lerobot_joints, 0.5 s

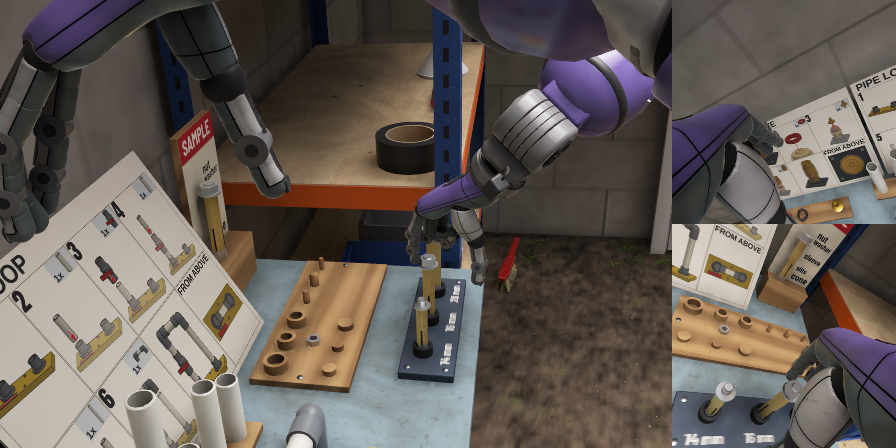R joints 83 105 -77 131 -137 64 -91, 358 -461 107, 0 0 -100, 72 -70 0, 52, tips 15 2 124, 15 94 125, 6 43 74, -10 40 66. L joints 141 11 -78 63 -104 94 -130, 603 4 448, 0 0 -100, -100 0 0, 96, tips 15 12 123, 21 -106 124, 4 -106 125, -13 -107 122. Torso joints 435. Base. Camera 527 356 597, -4 -89 -45, -99 8 -7
{"right_j1.pos": 82.7, "right_j2.pos": 105.1, "right_j3.pos": -77.5, "right_j4.pos": 131.3, "right_j5.pos": -136.5, "right_j6.pos": 63.8, "right_j7.pos": -91.4, "right_grip.pos": 54, "right_thumb_x.pos": 14.9, "right_thumb_y.pos": 2.0, "right_thumb_z.pos": 124.4, "right_index_x.pos": 14.6, "right_index_y.pos": 94.4, "right_index_z.pos": 124.8, "right_middle_x.pos": 6.5, "right_middle_y.pos": 43.4, "right_middle_z.pos": 74.1, "right_ring_x.pos": -9.8, "right_ring_y.pos": 39.8, "right_ring_z.pos": 65.6, "left_j1.pos": 141.3, "left_j2.pos": 10.6, "left_j3.pos": -77.6, "left_j4.pos": 62.6, "left_j5.pos": -104.5, "left_j6.pos": 94.0, "left_j7.pos": -129.7, "left_grip.pos": 100, "left_thumb_x.pos": 15.0, "left_thumb_y.pos": 12.0, "left_thumb_z.pos": 123.1, "left_index_x.pos": 21.1, "left_index_y.pos": -105.6, "left_index_z.pos": 124.2, "left_middle_x.pos": 4.0, "left_middle_y.pos": -106.2, "left_middle_z.pos": 125.3, "left_ring_x.pos": -12.6, "left_ring_y.pos": -106.9, "left_ring_z.pos": 121.5, "t1.pos": 434.9, "forward.pos": 0.0, "left.pos": 0.0, "turn_left.pos": 0.0}

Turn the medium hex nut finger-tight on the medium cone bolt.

{"right_j1.pos": 85.0, "right_j2.pos": 106.8, "right_j3.pos": -80.4, "right_j4.pos": 130.6, "right_j5.pos": -136.5, "right_j6.pos": 61.8, "right_j7.pos": -92.9, "right_grip.pos": 53, "right_thumb_x.pos": 15.0, "right_thumb_y.pos": 1.9, "right_thumb_z.pos": 124.4, "right_index_x.pos": 14.2, "right_index_y.pos": 91.2, "right_index_z.pos": 125.4, "right_middle_x.pos": 6.5, "right_middle_y.pos": 43.4, "right_middle_z.pos": 74.2, "right_ring_x.pos": -9.8, "right_ring_y.pos": 39.9, "right_ring_z.pos": 65.3, "left_j1.pos": 141.1, "left_j2.pos": 10.7, "left_j3.pos": -77.6, "left_j4.pos": 62.7, "left_j5.pos": -104.5, "left_j6.pos": 94.0, "left_j7.pos": -129.6, "left_grip.pos": 100, "left_thumb_x.pos": 15.0, "left_thumb_y.pos": 12.0, "left_thumb_z.pos": 123.1, "left_index_x.pos": 21.1, "left_index_y.pos": -105.6, "left_index_z.pos": 124.2, "left_middle_x.pos": 4.0, "left_middle_y.pos": -106.2, "left_middle_z.pos": 125.3, "left_ring_x.pos": -12.6, "left_ring_y.pos": -106.9, "left_ring_z.pos": 121.5, "t1.pos": 435.6, "forward.pos": 0.0, "left.pos": 0.0, "turn_left.pos": 0.0}
